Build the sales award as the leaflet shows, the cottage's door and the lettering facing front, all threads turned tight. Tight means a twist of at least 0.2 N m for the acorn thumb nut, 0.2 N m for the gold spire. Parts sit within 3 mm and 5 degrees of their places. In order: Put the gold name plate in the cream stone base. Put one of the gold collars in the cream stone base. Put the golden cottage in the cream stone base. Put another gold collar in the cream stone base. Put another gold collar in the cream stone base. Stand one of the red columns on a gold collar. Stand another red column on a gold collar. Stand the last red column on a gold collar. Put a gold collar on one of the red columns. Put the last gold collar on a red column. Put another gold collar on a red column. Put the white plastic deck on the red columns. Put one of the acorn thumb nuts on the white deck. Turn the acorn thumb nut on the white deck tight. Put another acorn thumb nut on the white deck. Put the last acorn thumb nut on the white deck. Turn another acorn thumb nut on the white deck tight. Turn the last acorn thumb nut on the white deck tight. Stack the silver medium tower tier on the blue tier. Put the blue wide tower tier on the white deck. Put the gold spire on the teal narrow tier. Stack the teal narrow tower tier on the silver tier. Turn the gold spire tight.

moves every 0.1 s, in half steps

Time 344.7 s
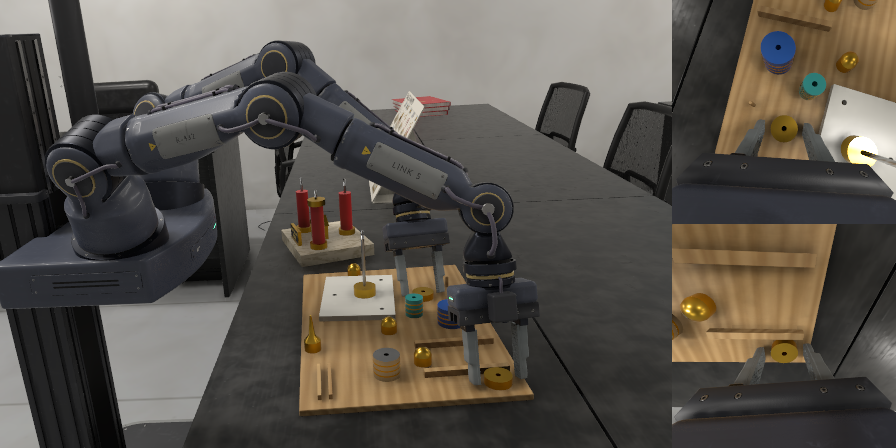C518 R545614429504597474599500516054e474523462 L529613499507590457401500484054e469513554

hold
L499498502500500500493
R499498502500500500493
L497498500500500500493
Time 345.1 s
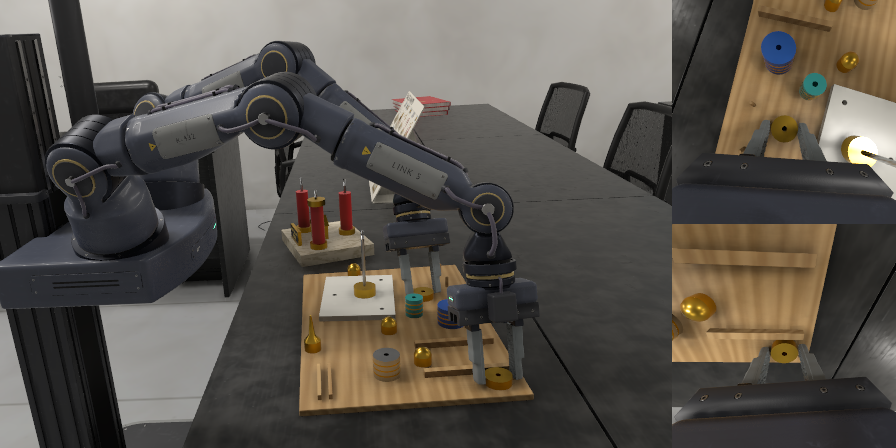C518 R545614429504597474599500516041e474523462 L529613499507590457401500484040e469514554

R498498503500500500493
hold
R498496503500500500493 L498498503498500499493
R497496500
